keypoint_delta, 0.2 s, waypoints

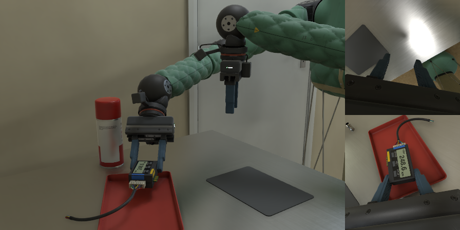R -66 328 770, -8 68 -73, -99 1 11, 49. L 148 230 925, -1 100 -1, 29 1 96, 55. Camera 1226, -1 26 97, 100 2 0

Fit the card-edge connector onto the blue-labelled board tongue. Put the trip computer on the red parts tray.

R499509501489500500509499499 L500500500
